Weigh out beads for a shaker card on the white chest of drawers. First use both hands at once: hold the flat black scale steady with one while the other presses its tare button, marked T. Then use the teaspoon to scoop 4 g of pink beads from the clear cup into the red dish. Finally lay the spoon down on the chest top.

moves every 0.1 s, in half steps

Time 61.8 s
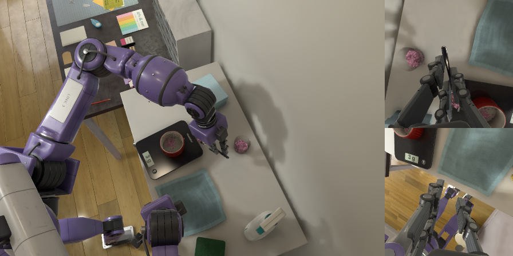C566 R468714283483594531545535418030e477665180 L509726334520596483434500425006e421665384

L418500495499506504500
L420500494499506504500
L423500494499506502500
L437502499494506495500
L454504502488504489500
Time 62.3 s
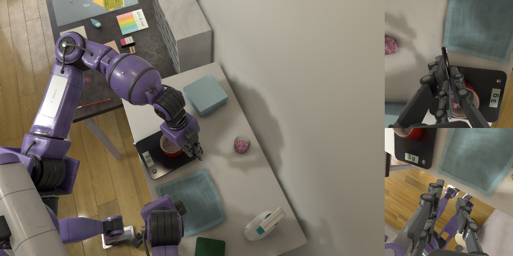C566 R468714282483594531545535418030e477665180 L488726333520596480430500428006e405667391

L475504504485502487500
L489502505484500488500
L496502505487500491500
L498502503490500493500
hold
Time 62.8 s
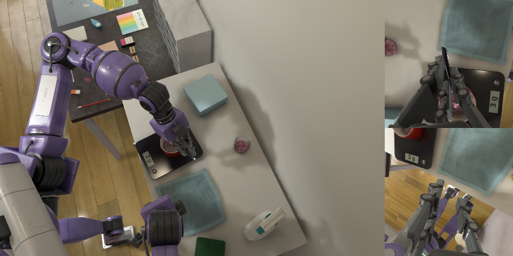C566 R468714283483594531545535418030e477665180 L484727334530590469430499429006e392671395

L499500502
hold
hold
hold
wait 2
L501500498
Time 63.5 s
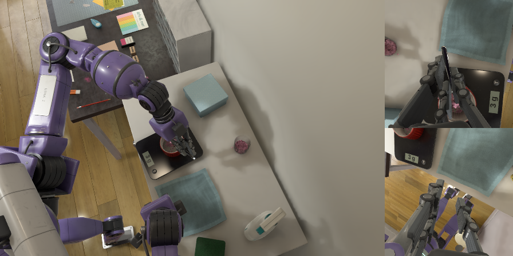C566 R468714283483594530545535418030e477664180 L484727334530590468430499429006e392671395

hold
hold
hold
L495498504491500491500
L493496507485502484500
L487494511480502480500
